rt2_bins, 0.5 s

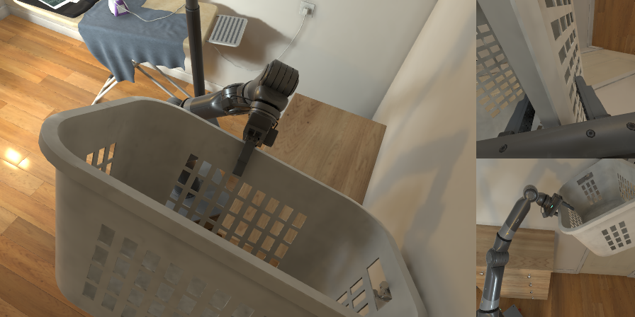R 691 66 1488, 64 -63 -45, -44 18 -88, 56. Camera 1045 -76 2101, -52 20 -83, 32 95 3

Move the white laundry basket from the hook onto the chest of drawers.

0 129 128 128 128 128 127 125
